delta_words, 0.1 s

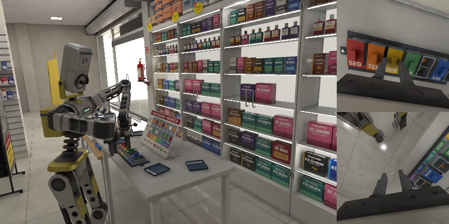R -343 488 1257, 0 100 0, 27 0 96, 32. L -306 542 1507, 7 100 0, 49 -3 -87, 32. Base. Camera 589, -1 20 98, 100 5 0

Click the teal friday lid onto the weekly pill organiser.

R right 0 L up 1 near 1 tipaway 0 B500500500
